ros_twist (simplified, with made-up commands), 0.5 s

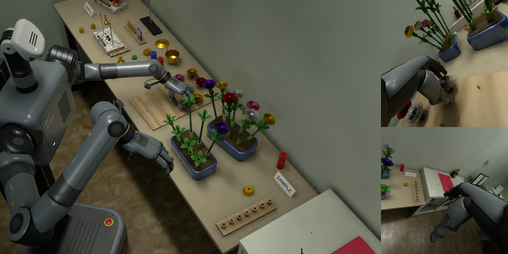R 501 -175 1260, 0 0 -100, 100 0 0, 96, tips 17 -13 122, 29 106 123, 6 107 125, -18 107 121. L 458 506 803, 30 -8 -95, -92 24 -31, 60, tips 17 -8 124, 27 -85 125, 6 -85 125, -13 -40 67. Base. Camera 758 -931 2333, -12 64 -76, 98 19 1

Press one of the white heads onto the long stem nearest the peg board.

right_twist: {linear: {x: 0.000, y: 0.000, z: 0.000}, angular: {x: 0.00, y: 0.00, z: 0.00}}
right_gripper: {position: 0.096}
right_thumb: {thumb_x: 0.000, thumb_y: 0.000, thumb_z: 0.000}
right_index: {index_x: 0.000, index_y: 0.000, index_z: 0.000}
right_middle: {middle_x: 0.000, middle_y: 0.000, middle_z: 0.000}
right_ring: {ring_x: 0.000, ring_y: 0.000, ring_z: 0.000}
left_twist: {linear: {x: 0.001, y: 0.000, z: -0.001}, angular: {x: 0.00, y: 0.00, z: 0.00}}
left_gripper: {position: 0.052}
left_thumb: {thumb_x: 0.000, thumb_y: -0.006, thumb_z: 0.000}
left_index: {index_x: 0.000, index_y: 0.008, index_z: 0.000}
left_middle: {middle_x: 0.000, middle_y: 0.013, middle_z: 0.000}
left_ring: {ring_x: 0.000, ring_y: 0.000, ring_z: 0.000}
cmd_vel: {linear: {x: 0.000, y: 0.000}, angular: {z: 0.000}}
